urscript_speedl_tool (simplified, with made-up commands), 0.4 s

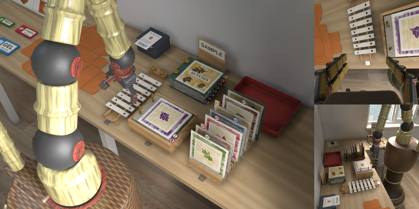R -216 1108 1059, -14 93 34, 66 35 -67, 101. Base. Camera 2075, -6 75 66, 100 8 0

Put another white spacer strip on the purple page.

speedl(in_tool([-0.002, -0.062, 0.052, -0.25, -0.09, -0.10]), a=5)
rq_move(0)
set_base([0.000, 0.000, 0.000])
